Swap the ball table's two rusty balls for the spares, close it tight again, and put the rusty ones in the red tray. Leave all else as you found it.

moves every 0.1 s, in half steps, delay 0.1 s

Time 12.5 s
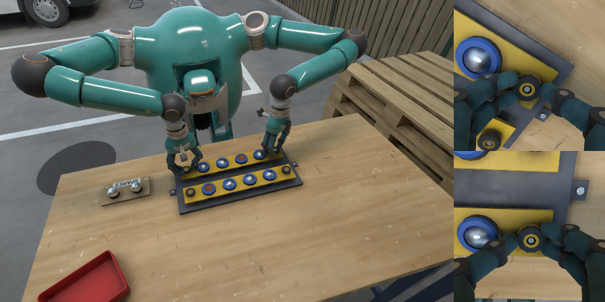C544 R462647386500600500406500466021t500481645i512519646m488519646e392560380 L536647403500600500573500568021t500519644i512481646m488481646e596580448

R500498500500450500500t500523490i500481493m500481493 L500500502500450500500t500475487
R500498502500406500500t500524489i500480492m500480493e500498502 L498500502500406500500t500476488i500521492m500520492
R498498502502384500500 L498500502500384500500i500522491m500521491
R498498502502380500500t500523489 L498500502500380500500t500476488
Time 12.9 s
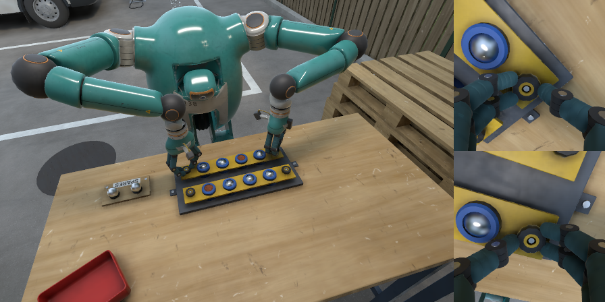C544 R461647386500600500424500435020t500482644i512519646m488518646e392560380 L536647404500600500544500590019t500517644i512481646m488481646e596581448

R498500502500380500500e498500500 L498500500498380500500e500500498
R498498502500380500500t500521490i500481493m500482493 L498500500498380500500
R498498502502380500500 L498500498498380500500
R498500500502380500500t500520491i500482493m500483493e498500500 L498500498500378500500
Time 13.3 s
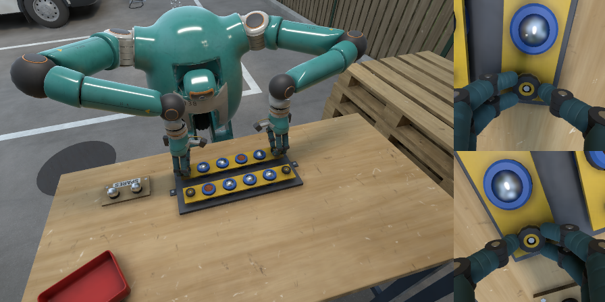C544 R461647386500600500503500400020t500482644i512519646m488518646e392560380 L535647404500600500458500591019t500517644i512481646m488482646e596582448

R498498500502378500500 L498500498500378500500
R498498500502380500500i500483494 L501500496498380500500
R500500500502380500500e500500502 L501500496498380500500
R500498500500380500500 L503500496500380500500
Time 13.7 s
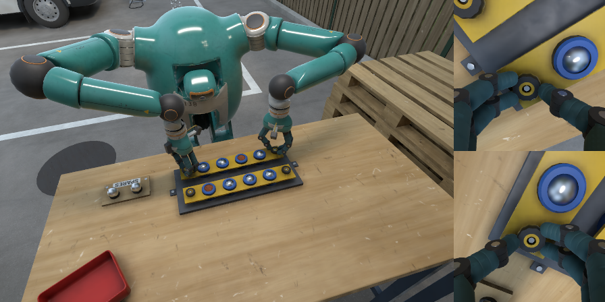C544 R461647386500600500580500440020t500482644i512519646m488518646e391561380 L535647403500600500403500524019t500517644i512481646m488482646e595584448

R500498500500378500500 L503500496500380500500
R500500500502378502500 L503500496500378498500e499502496
R500500500502380502500e502498498 L504500499500378498500
R500498500500380500500 L504500499500380498500
